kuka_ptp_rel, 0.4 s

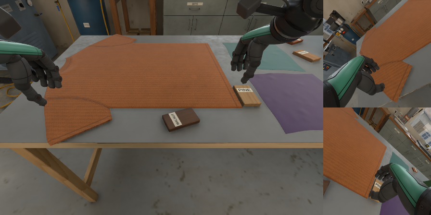R joints 116 62 -80 113 -109 80 -129, 582 -217 912, -1 0 -100, 100 0 -1, 45, tips 15 17 124, 21 77 125, 4 76 125, -12 78 122, -27 80 109. L joints 111 81 -70 131 76 -82 51, 493 260 917, 0 0 -100, -100 -1 0, 45, tips 15 -17 124, 21 -77 125, 4 -77 125, -12 -77 122, -27 -80 109. Torso joints 106. Base. Head 0 27. Camera 232 0 1132, 70 0 -72, 0 -100 0

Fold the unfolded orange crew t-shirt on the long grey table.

R: PTP_REL {A1 -3.01, A2 -0.42, A3 -1.48, A4 -0.10, A5 -2.94, A6 -3.06, A7 0.76}
R: GRIP(45.0)
L: PTP_REL {A1 -3.75, A2 3.71, A3 -1.91, A4 3.36, A5 -3.56, A6 4.49, A7 1.07}
L: GRIP(45.3)
